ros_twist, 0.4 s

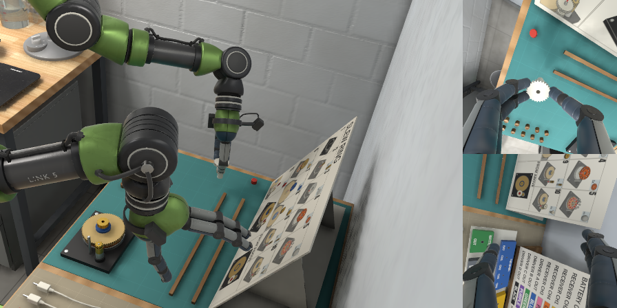R 640 -47 234, 59 19 -78, 75 23 62, 126, tips 0 -75 146, 12 74 147, -12 74 147. L 579 372 80, 0 0 -100, 24 -97 0, 27, tips 0 22 145, 12 -23 147, -12 -23 147. Camera 736 -551 854, -11 77 -62, 97 23 11

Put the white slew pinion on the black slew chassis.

right_twist: {linear: {x: 0.000, y: 0.000, z: 0.000}, angular: {x: 0.00, y: 0.00, z: 0.00}}
right_gripper: {position: 0.126}
right_thumb: {thumb_x: 0.000, thumb_y: 0.000, thumb_z: 0.000}
right_index: {index_x: 0.000, index_y: 0.000, index_z: 0.000}
right_middle: {middle_x: 0.000, middle_y: 0.000, middle_z: 0.000}
left_twist: {linear: {x: -0.108, y: -0.168, z: 0.069}, angular: {x: 0.00, y: -0.01, z: -0.19}}
left_gripper: {position: 0.012}
left_thumb: {thumb_x: 0.000, thumb_y: 0.000, thumb_z: 0.000}
left_index: {index_x: 0.000, index_y: 0.000, index_z: 0.000}
left_middle: {middle_x: 0.000, middle_y: 0.000, middle_z: 0.000}
